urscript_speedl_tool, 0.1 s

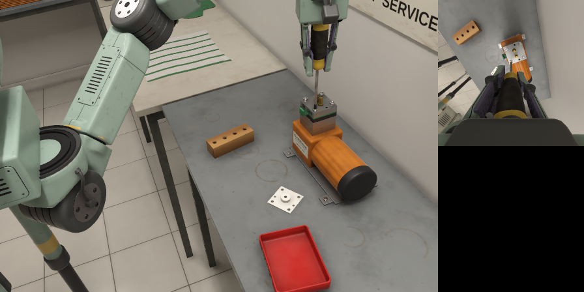R 153 393 695, 0 100 0, 100 0 0, 24. Base. Camera 665, -7 64 76, 99 11 0

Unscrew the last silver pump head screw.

speedl(in_tool([-0.001, -0.001, -0.006, 0.00, -0.01, -2.00]), a=5)
rq_move(255)
set_base([0.000, 0.000, 0.00])
